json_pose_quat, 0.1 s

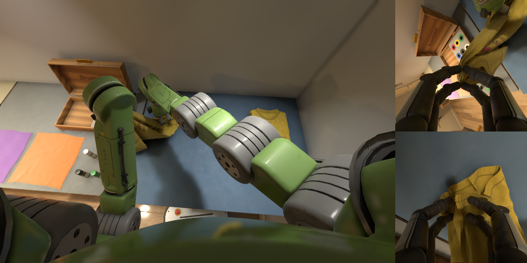R 573 131 17, 0 0 -100, -87 -49 -1, 25, tips 19 -21 147, 18 20 146, -18 17 145, -18 -21 146. L 433 253 309, 45 43 -78, -64 -46 -62, 0, tips 19 9 145, 18 -6 143, -18 -7 144, -18 7 144. Base. Head -6 63. Camera 96 -5 779, 45 -5 -89, -10 -100 0
{"right": {"position": [0.573, 0.131, 0.017], "rotation": [0.003, -0.862, 0.507, -0.001], "gripper": 0.025, "thumb": [0.019, -0.021, 0.147], "index": [0.018, 0.020, 0.146], "middle": [-0.018, 0.017, 0.145], "ring": [-0.018, -0.021, 0.146]}, "left": {"position": [0.433, 0.253, 0.309], "rotation": [0.310, -0.846, 0.419, -0.115], "gripper": 0.000, "thumb": [0.019, 0.009, 0.145], "index": [0.018, -0.006, 0.143], "middle": [-0.018, -0.007, 0.144], "ring": [-0.018, 0.007, 0.144]}, "base": [0.000, 0.000, 0.000], "head": [-0.100, 1.099]}

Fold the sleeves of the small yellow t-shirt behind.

{"right": {"position": [0.571, 0.130, 0.013], "rotation": [0.000, -0.862, 0.507, 0.000], "gripper": 0.019, "thumb": [0.019, -0.015, 0.145], "index": [0.018, 0.013, 0.144], "middle": [-0.018, 0.013, 0.144], "ring": [-0.018, -0.014, 0.144]}, "left": {"thumb": [0.019, -0.012, 0.132], "index": [0.018, 0.023, 0.125], "middle": [-0.018, 0.023, 0.125], "ring": [-0.018, -0.022, 0.125]}}
